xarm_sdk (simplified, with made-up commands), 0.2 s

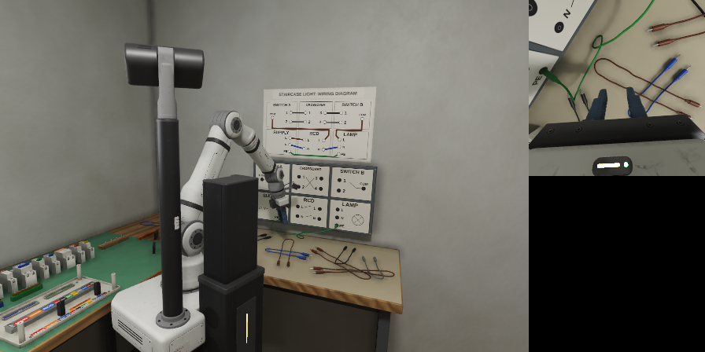R 49 -546 124, -10 -24 -97, -86 51 -3, 32. Base. Camera -730 605 556, 61 -78 -16, -79 -62 2
arm.set_servo_cartesian([49.1, -545.7, 123.5, -177.9, -14.7, -121.2])
arm.set_gripper_position(250)
base.move(0.0, 0.0, 0.0)

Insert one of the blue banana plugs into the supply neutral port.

arm.set_servo_cartesian([1.2, -509.1, 105.4, -182.4, -13.6, -138.1])
base.move(-0.1, 0.0, 0.0)
